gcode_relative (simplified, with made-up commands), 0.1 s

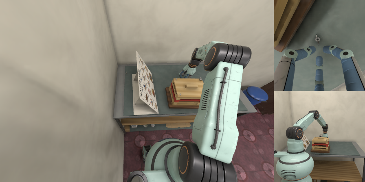R 583 -244 65, 0 0 -100, 100 10 0, 21, tips 0 -19 146, 16 9 147, -16 9 146. Base. Camera 38 206 737, 54 -3 -84, -5 -100 0

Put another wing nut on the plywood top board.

G91 G1 X0.3 Y0.1 Z-1.8 A0.0 B0.0 C0.0 S21.4
